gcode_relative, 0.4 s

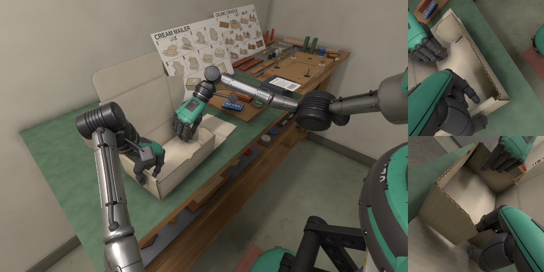R 583 -97 16, 13 8 -99, 4 100 9, 7, tips 15 38 122, 21 62 125, 4 57 125, -13 54 122, -27 57 109. L 532 120 52, 6 24 -97, -1 97 24, 12, tips 15 -27 125, 15 -65 125, 6 -43 72, -10 -41 65, -21 -38 57. Base. Camera 213 290 477, 47 -60 -65, -79 -61 -1

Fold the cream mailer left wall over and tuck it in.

T1 G91 G1 X0.0 Y0.0 Z0.0 A0.0 B0.0 C0.0 S6.4
T1 M100 (thumb) 0.0 -0.4 0.3
T1 M100 (index) -0.6 -1.5 -0.1
T1 M100 (middle) 0.0 -0.2 0.0
T2 G91 G1 X-0.9 Y1.4 Z1.1 A-1.6 B-0.4 C0.0 S7.2
T2 M100 (thumb) 0.1 -4.8 0.0
T2 M100 (index) 0.0 0.6 0.5
T2 M100 (middle) 0.1 0.0 1.1
T2 M100 (little) -0.4 0.1 1.5
